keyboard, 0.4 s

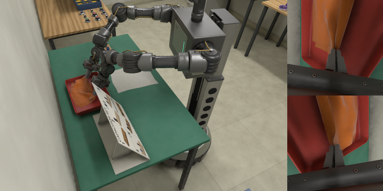R -399 980 1156, -47 85 -23, -77 -52 -38, 2. L -315 980 986, -47 85 -23, 77 52 37, 2. Base. Camera 1032, 0 71 70, 100 0 0

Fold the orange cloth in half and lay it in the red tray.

R> d18 f18 w9 i2 l3 x2 L> d19 f18 w9 i1 l3 z2
